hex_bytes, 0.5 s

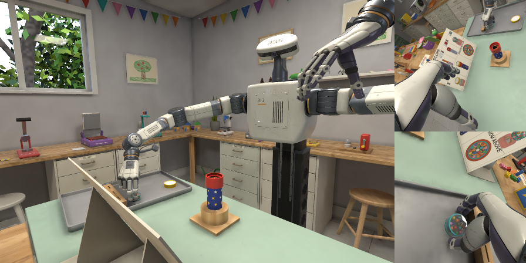R -264 361 794, 0 100 0, 15 0 -99, 57, tips 15 11 124, 24 83 125, 6 83 125, -10 40 66, -22 39 59. L 288 -14 449, 0 100 0, 100 0 -9, 96, tips 15 12 123, 21 -106 124, 4 -106 125, -13 -107 122, -28 -104 102. Base. Camera 389, 0 14 99, 100 2 0

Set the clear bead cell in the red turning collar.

8008008008008008009838028528007FE78F8007FF78E801800800800800800800800800800800800800000800800800800800800800800800800800800800800800800800800
